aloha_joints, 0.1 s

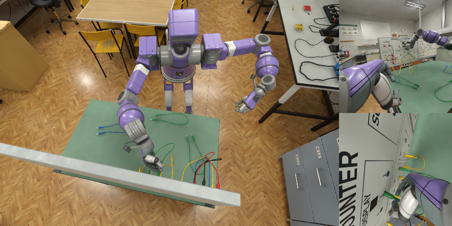R joints 105 24 -43 65 63 -80 150, 736 -111 299, 64 73 -23, 7 -35 -93, 7, tips 18 31 108, 18 63 108, 6 43 70, -10 41 64. L joints 114 107 -93 118 147 -44 -36, 384 306 204, 6 -62 -78, -86 36 -35, 10, tips 17 -29 107, 18 -64 108, 6 -44 74, -10 -41 66. Torso joints 432. Base. Camera 854 -52 1018, -49 -3 -87, 2 100 -4
[1.981, 1.864, -1.618, 2.052, 2.573, -0.763, -0.623, 0.10, 0.017, -0.029, 0.107, 0.018, -0.064, 0.108, 0.006, -0.044, 0.074, -0.010, -0.041, 0.066, 1.827, 0.418, -0.749, 1.127, 1.101, -1.395, 2.614, 0.07, 0.018, 0.031, 0.108, 0.018, 0.063, 0.108, 0.006, 0.043, 0.070, -0.010, 0.041, 0.064, 0.432, 0.000, 0.000, 0.000]

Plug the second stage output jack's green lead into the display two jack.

[1.943, 1.654, -1.610, 1.951, 2.526, -0.864, -0.630, 0.10, 0.017, -0.029, 0.107, 0.017, -0.064, 0.108, 0.007, -0.044, 0.074, -0.010, -0.041, 0.066, 1.817, 0.441, -0.740, 1.174, 1.107, -1.410, 2.628, 0.11, 0.018, 0.029, 0.107, 0.018, 0.065, 0.108, 0.006, 0.043, 0.071, -0.010, 0.040, 0.066, 0.432, 0.000, 0.000, 0.000]
